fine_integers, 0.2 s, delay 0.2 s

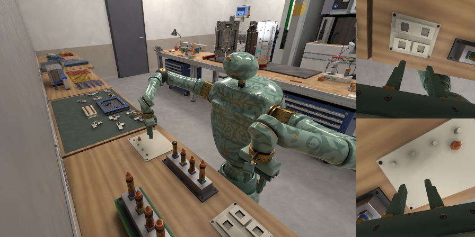R 493 -284 98, 0 0 -100, -22 -98 0, 36. L 424 339 209, 0 -1 -100, 1 -100 1, 40. Base. Camera 865 565 700, -49 -73 -48, -82 57 -2
49258,-28416,9829,-31216,3424,-22,3641,42394,33903,20863,31312,110,-31,4032,0,0,0

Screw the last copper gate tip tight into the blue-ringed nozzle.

50419,-34779,7481,-31415,-1308,-84,3641,42386,33906,20859,31318,111,-34,4032,5,2,0
